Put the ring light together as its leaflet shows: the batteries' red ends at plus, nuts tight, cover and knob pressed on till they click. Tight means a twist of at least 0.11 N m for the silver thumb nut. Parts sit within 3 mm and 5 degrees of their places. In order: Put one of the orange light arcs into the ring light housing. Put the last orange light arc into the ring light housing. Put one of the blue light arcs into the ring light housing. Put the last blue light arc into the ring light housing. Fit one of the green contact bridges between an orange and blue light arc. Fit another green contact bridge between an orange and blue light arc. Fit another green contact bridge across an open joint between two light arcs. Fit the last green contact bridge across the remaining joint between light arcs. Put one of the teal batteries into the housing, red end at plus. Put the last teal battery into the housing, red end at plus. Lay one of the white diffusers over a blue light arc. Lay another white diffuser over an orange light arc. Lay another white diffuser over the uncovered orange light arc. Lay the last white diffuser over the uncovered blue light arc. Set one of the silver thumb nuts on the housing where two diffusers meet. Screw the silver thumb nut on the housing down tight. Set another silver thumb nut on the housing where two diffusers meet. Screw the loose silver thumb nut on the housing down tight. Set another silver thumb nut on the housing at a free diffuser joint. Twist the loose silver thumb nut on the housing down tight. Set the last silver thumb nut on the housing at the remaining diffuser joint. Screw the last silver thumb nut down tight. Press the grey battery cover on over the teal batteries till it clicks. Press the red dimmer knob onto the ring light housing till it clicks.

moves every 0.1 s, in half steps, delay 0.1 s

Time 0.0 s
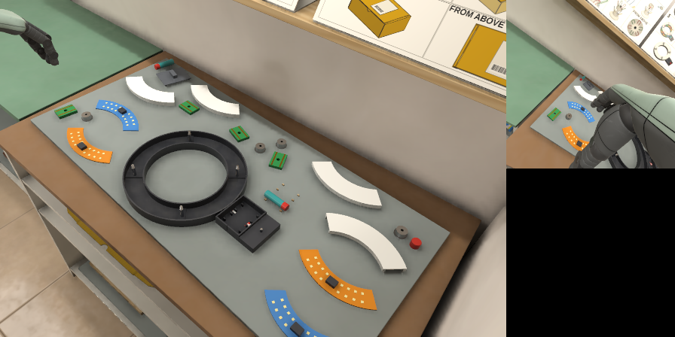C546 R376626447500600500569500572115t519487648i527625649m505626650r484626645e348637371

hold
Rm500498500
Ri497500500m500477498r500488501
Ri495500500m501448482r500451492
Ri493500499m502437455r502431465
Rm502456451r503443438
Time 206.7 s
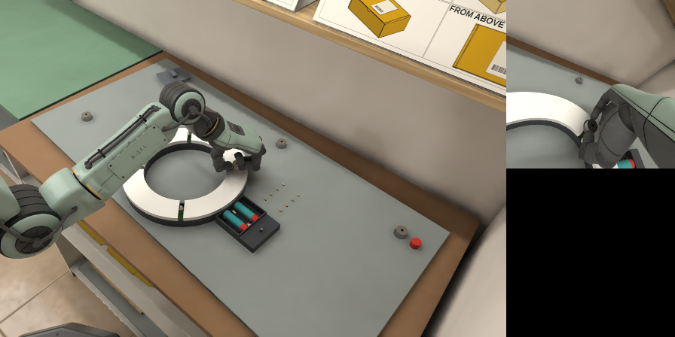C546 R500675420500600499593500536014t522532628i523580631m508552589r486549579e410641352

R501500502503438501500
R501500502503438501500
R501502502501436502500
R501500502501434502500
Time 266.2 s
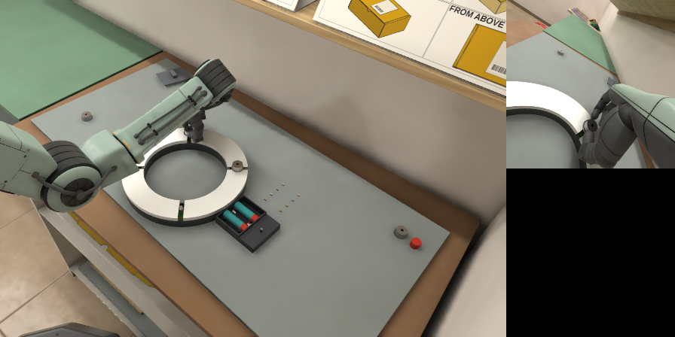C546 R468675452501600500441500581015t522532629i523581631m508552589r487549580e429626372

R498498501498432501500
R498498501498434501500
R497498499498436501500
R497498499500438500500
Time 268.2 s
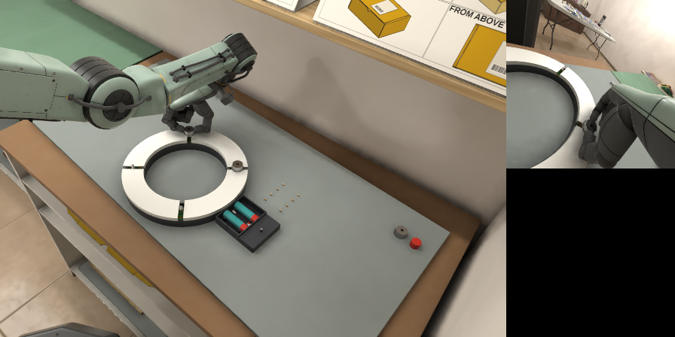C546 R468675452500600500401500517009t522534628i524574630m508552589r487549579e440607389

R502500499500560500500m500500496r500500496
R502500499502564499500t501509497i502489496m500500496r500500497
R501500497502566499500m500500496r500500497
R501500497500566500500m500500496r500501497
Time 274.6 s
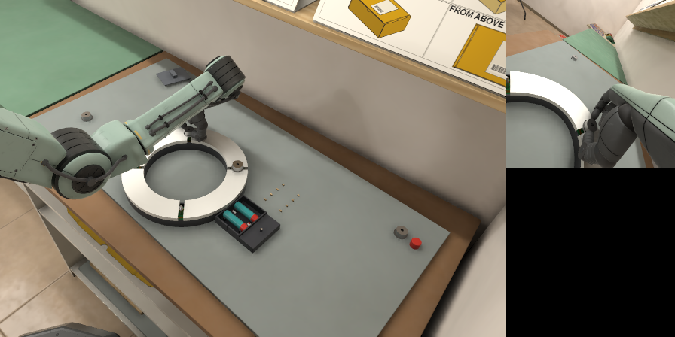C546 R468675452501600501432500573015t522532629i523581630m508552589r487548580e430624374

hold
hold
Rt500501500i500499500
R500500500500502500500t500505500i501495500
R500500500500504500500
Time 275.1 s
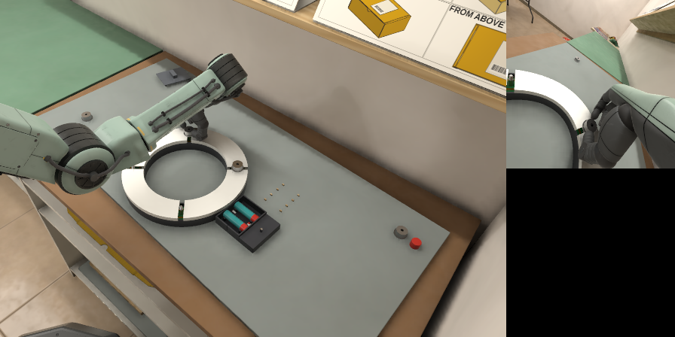C546 R468675452500600500432500573014t522532629i523580630m508552589r487548580e431624374

R499500498500504500500t500502500i501495500
R498500501500504500500t500498500i500495500
R498500501500506500500t500499499i500499499
R500500500500520500500t501505498i501496498m500500498r500500498
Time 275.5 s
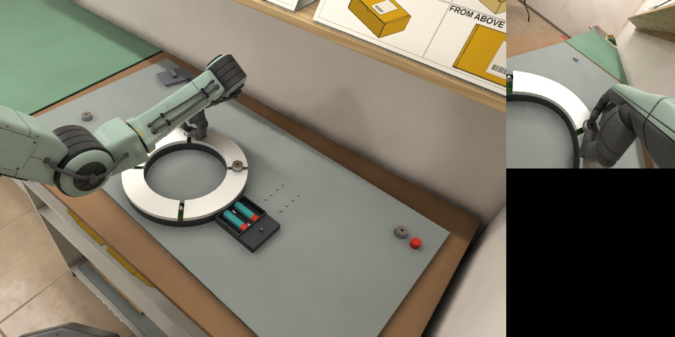C546 R468675452500600500434500575011t522533629i524574631m508552589r487548580e430625373

R501502497500536500500t501510496i501494496m500499496r500500496
R501500497500550500500i501493497
R501500497500562500500t501509496i501492496m500500496r500500496
R499500498500566500500m500500496r500500497
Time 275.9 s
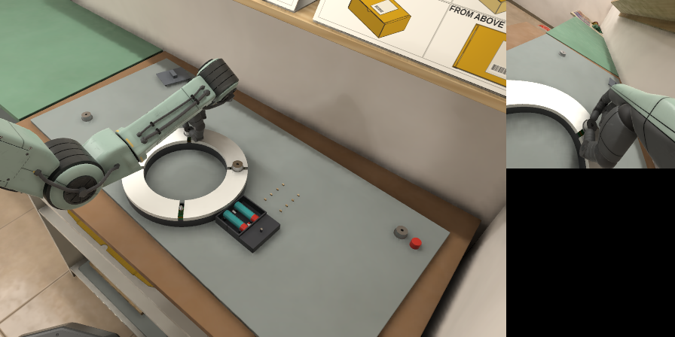C546 R469675451500600500460500592008t522536628i524574630m508551586r487548576e422632366

R499500498500568500500t502510497i502490496m500500496r500500497
R499500498500568500500m500500496r500501497
R499500498499566498500
R497500499499566498500m500500496r500501497
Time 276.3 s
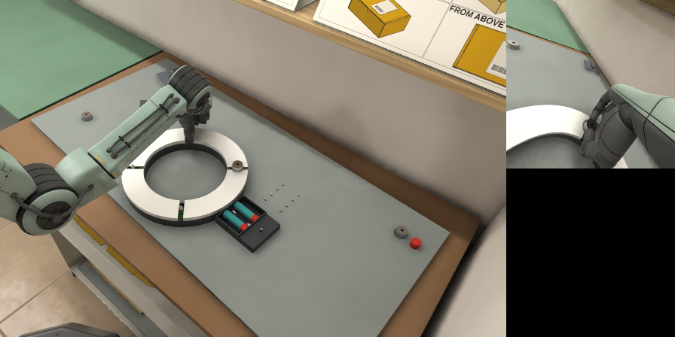C546 R469675451499600500511500599008t522536629i524574630m508552580r487549572e412638359

R497502499499566498500
R497502499499566498500m500501498r500501497
R497500499499564498500
R497500499499564498500m500502499r500502499
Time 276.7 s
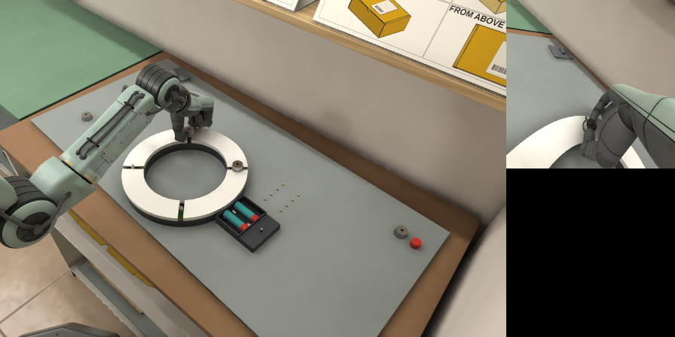C546 R469675450500600500558500581008t522536629i524574630m508552577r487550568e404641357

R497502499500564500500
R497502499500564500500
R496500501497566499500
R496500501497568499500
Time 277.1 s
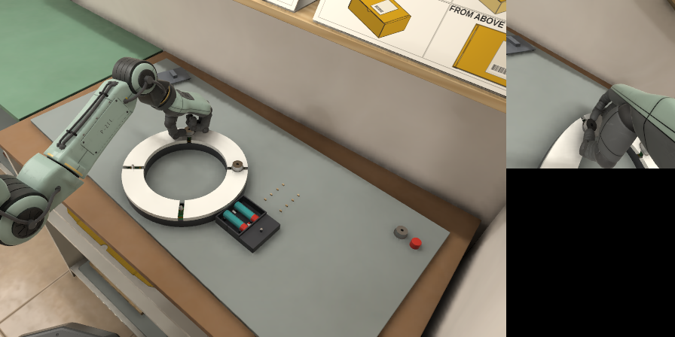C546 R469675450500600501590500544009t522536629i524574630m508554576r487552568e402640361

R498502501498566501500
R498502501498566501500
R496500501498568501500
R496500501498568501500
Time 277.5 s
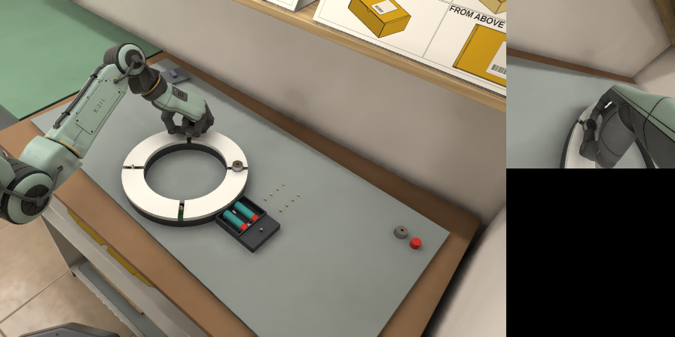C546 R468675450500600501600500494009t522536629i524574630m508554576r487552568e403636372

R496500501498566501500
R499500503498566501500
R499500503498566501500
R499500503498552501500
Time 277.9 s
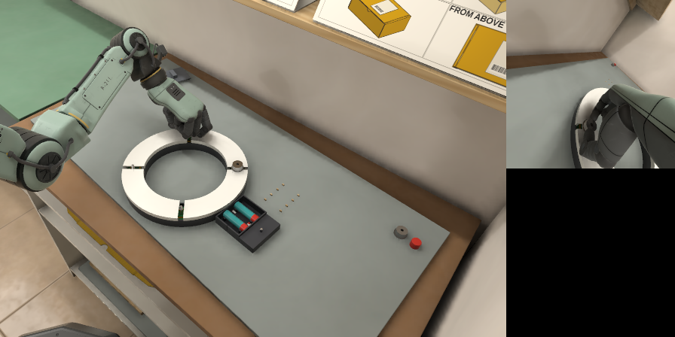C546 R468675450501600501584500445009t522536629i524574630m508554576r487552568e407627385

R499500503499536503500
R498500501499520503500
R500500500
hold
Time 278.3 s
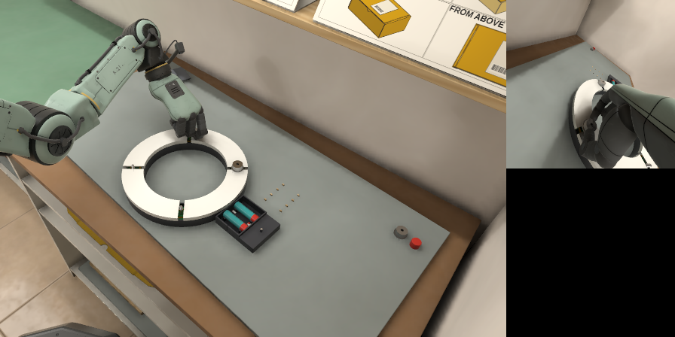C546 R467675450501600500569500428009t523536629i524574630m508554576r487552568e409624390

hold
R501500502500498500500t501506498i501494498
R501500502500496500500t500501500i500499500
Rt500499500i500501500
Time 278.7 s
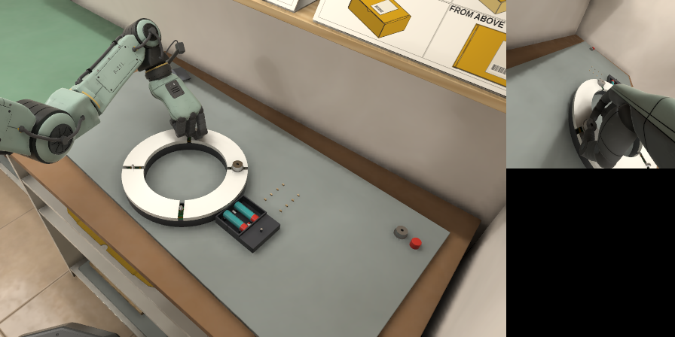C546 R467675450500600500569500428009t523536629i524574631m508554576r487552568e409623390

R500502500501494502500
R502502499501480502500t500499500
R502500499500464500500t500498500i500501500
R502500499500448500500t500495501i499504500
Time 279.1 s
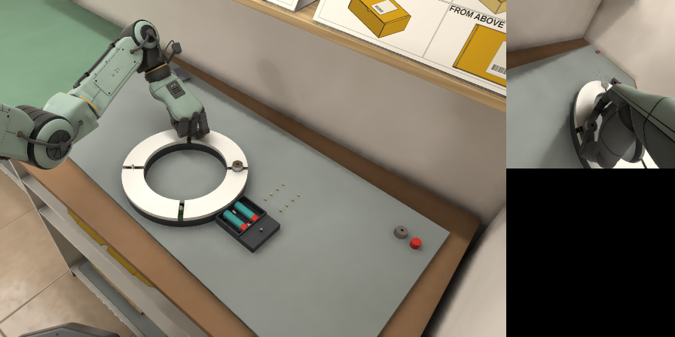C546 R468675450500600500580500440012t523534629i524576631m508554576r487552568e407627386

R502500499500438500500i500503500
R502500499502434499500t500499500i500503500m500499503r500499503
R502500499502434499500i500502500m500500507r500497507
R502500499502434499500t500502499m500500507r500497508
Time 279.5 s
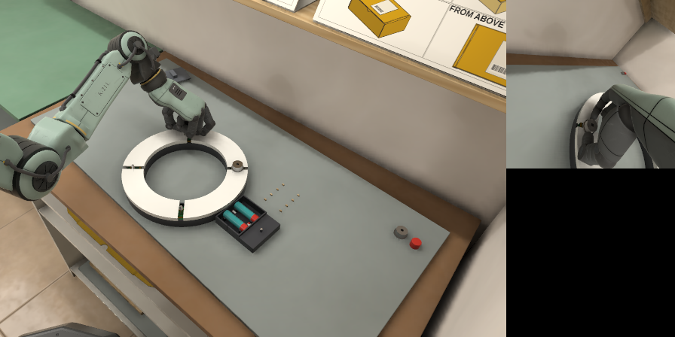C546 R468675450500600500599500486016t522531629i524580631m508553580r487550571e403635373

R502502499502434499500m500500507r500499506
R503502501502434499500m500499506r500500505
R503500501502432499500m500499505r500500503
R503500501502432499500
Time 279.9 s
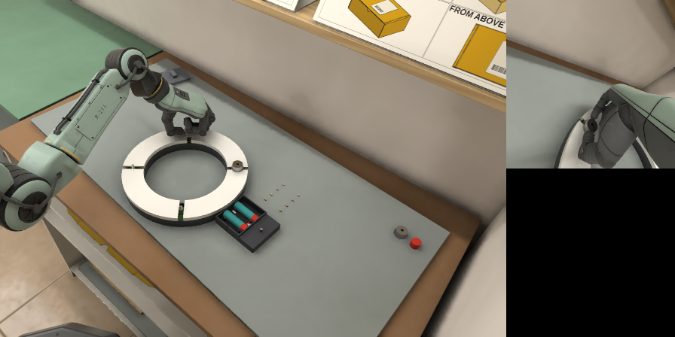C546 R469675450500600499595500531015t522532629i523581631m508552587r487549578e402639365

R501500502503434501500
R501500502501436502500
R501500502501436502500r500500501
R501502502503436501500
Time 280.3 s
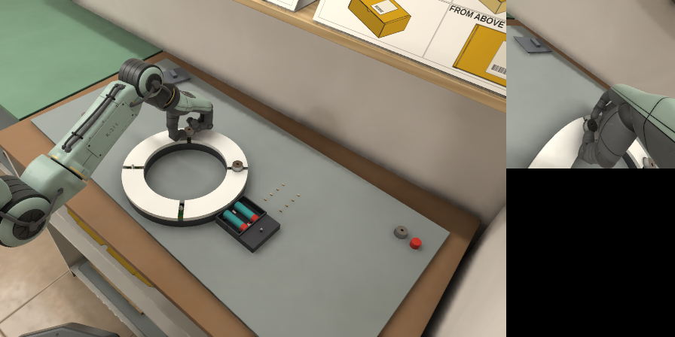C546 R469675450500600499563500578015t522532629i523581631m508552589r487549579e404641358

R501500502503436501500
R501500502501436502500
R501500502501436502500
R501500502501434502500
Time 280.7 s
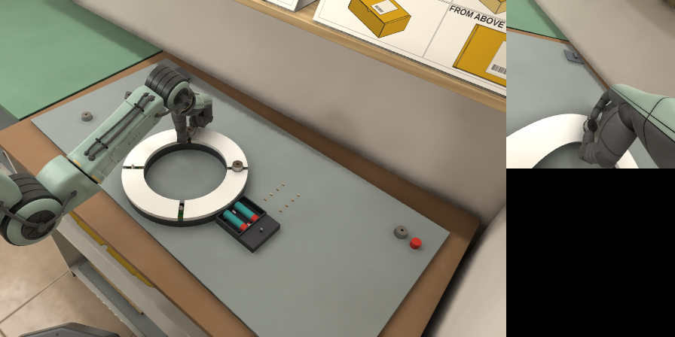C546 R469675451501600500518500598015t522532629i523581631m508552589r487549580e411639359

R501500502501432502500
R499500503499432503500
R499500503499434503500
R498498501499434503500
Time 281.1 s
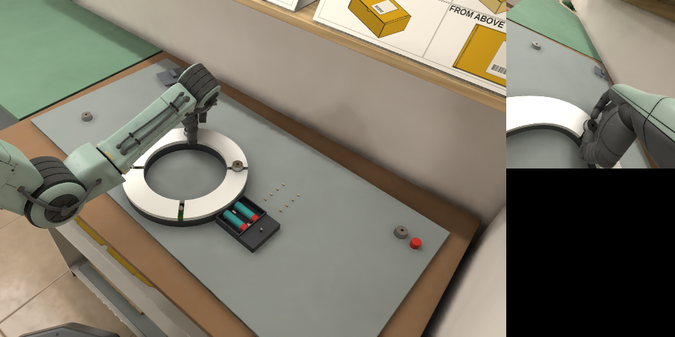C546 R469675451501600500467500594015t522532629i523581631m508552589r487549580e422632366

R498498501499436503500
R498498501499448503500
R500498500499464503500
R500498500499482503500
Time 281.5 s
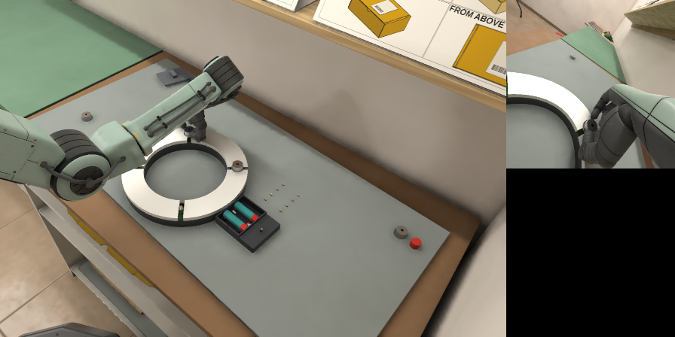C546 R468675452500600500435500576015t522532629i523581631m508552589r487549580e429626372

hold
R500500500500500500500
R500500500
Rt500501500i500499500
Rt500504500i500495500
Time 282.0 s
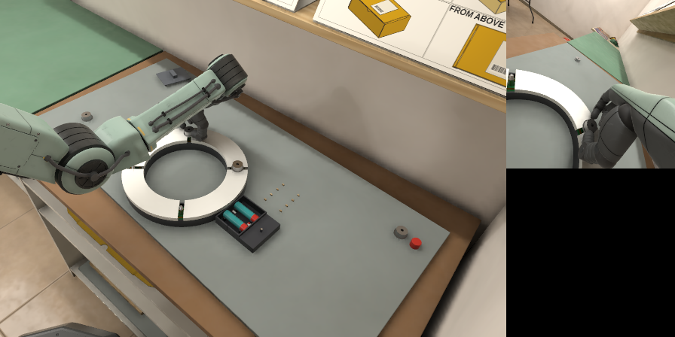C546 R468675452500600500431500572015t522532629i523581631m508552589r487549580e431624374

R500500500500502500500t500505500i500495500
R500500500500504500500t500499500i501495500
R500500500500504500500i501495500
R498500501500504500500t500500499i500498499
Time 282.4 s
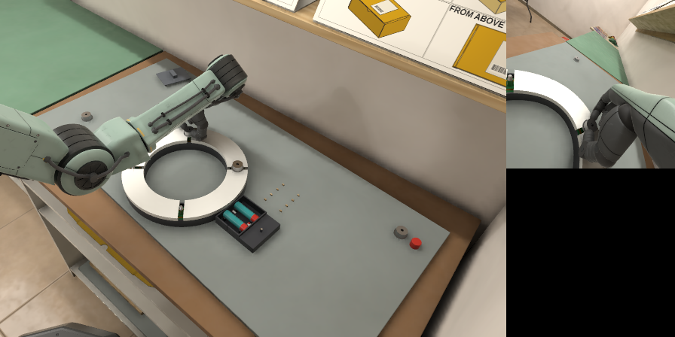C546 R468675452500600501432500574011t522533629i524576631m508552589r487549580e430624374

R500500500500506500500t500505498i500495497m500500498r500500498
R501500497500516500500t501509497i501492496m500500496r500500496
R501500497500532500500t501510497i502491496
R499500498500550500500t501510497i502490496m500500496r500500496
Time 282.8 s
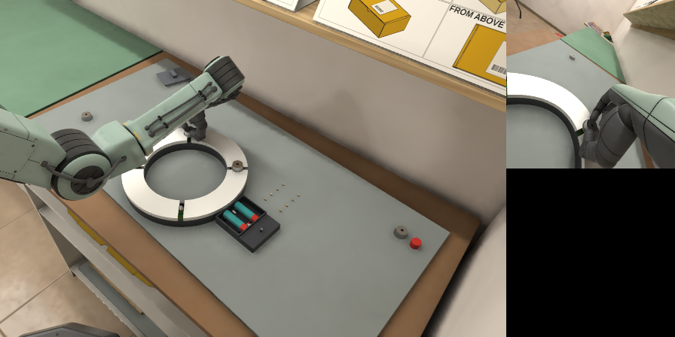C546 R468675452500600500444500583009t522535628i524574630m508552586r487549577e428627371

R501500497500562500500t501510496m500500496r500500497
R499500498500566500500m500500496r500500497
R499500498500566500500m500500496r500500497
R499500498500566500500
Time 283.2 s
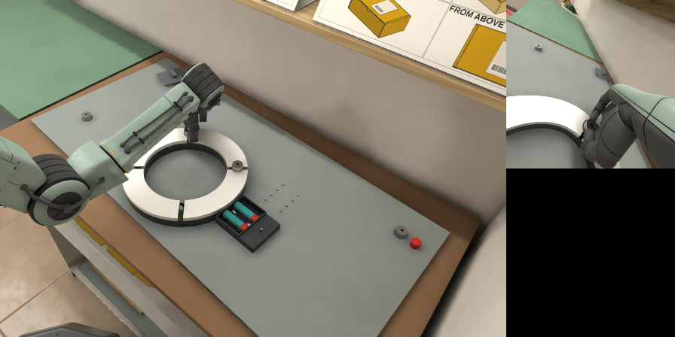C546 R469675451499600500489500599008t522536629i524574631m508552581r487549572e417635363

R499500498499568498500m500500496r500501497
R499500498499568498500
R497500499499566498500m500501498r500501497
R497500499499566498500
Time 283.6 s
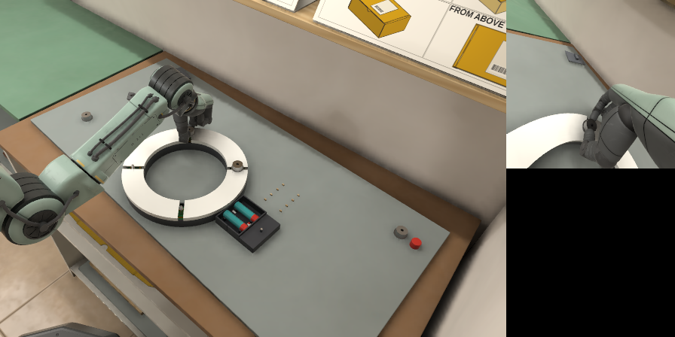C546 R469675451500600500540500592008t522536629i524574631m508553577r487550569e408640358

R497500499500564500500m500502499r500501498
R497500499500564500500
R497502499497564499500
R497500499497564499500
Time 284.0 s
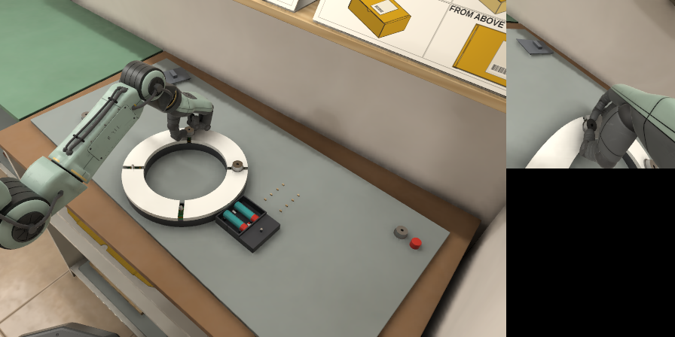C546 R469675450500600501579500562009t522536629i524574631m508554576r487551567e402641358

R497500499498566501500
R497502499498566501500
R496502500497566499500
R496500501498568501500
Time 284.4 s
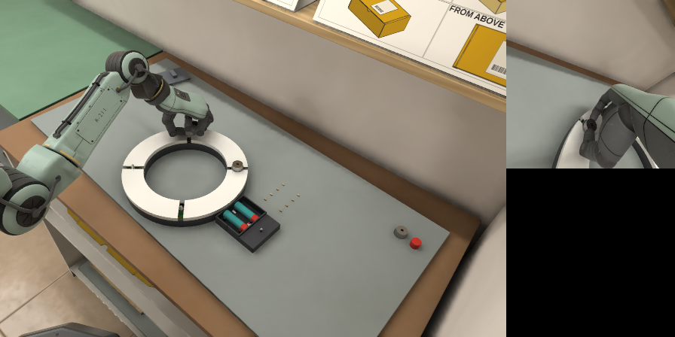C546 R468675450500600501599499516009t522536629i524574631m508554576r487551567e402639365

R496500501498568501500
R498500501498566501500
R496500501498566501500
R496500501498566501500
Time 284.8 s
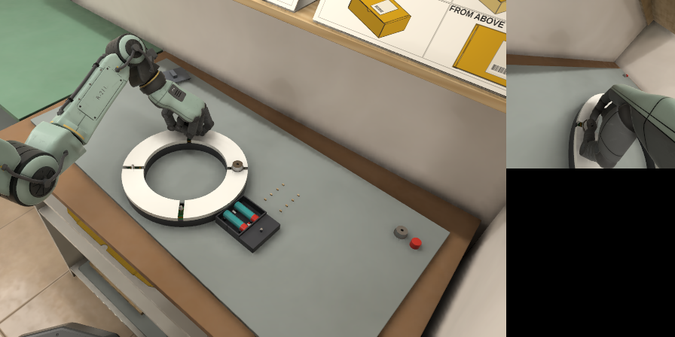C546 R468675450501600501594500465009t522536629i524574631m508554576r487551567e404633378

R498500501499566503500
R498500501499556503500
R499500503498540501500
R499500503499522503500
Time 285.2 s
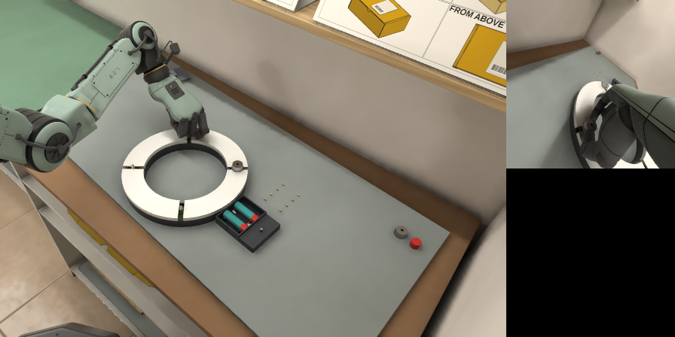C546 R468675450501600500571499430009t522536629i524574631m508554576r487551567e409624389

R500500500499508503500
hold
hold
R500500500501498502500t501507498i501492497r500501500
